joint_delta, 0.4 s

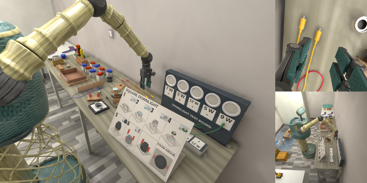R joints 123 -17 -4 81 15 -43 93, 856 -80 110, -1 -5 -100, -100 3 1, 45. Torso joints 680. Base. Camera 203 -853 685, 51 68 -53, 81 -58 4

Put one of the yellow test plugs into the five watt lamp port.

R477524534488437523557500 B500500500
